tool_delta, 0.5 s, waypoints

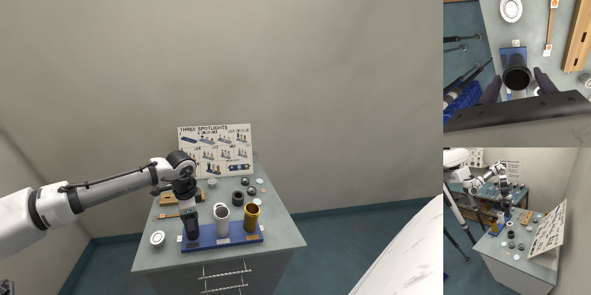R -108 463 312, 0 100 1, -29 -1 96, 68. Base. Camera 1486, 0 51 86, 100 0 0

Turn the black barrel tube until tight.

R500500500500500488460
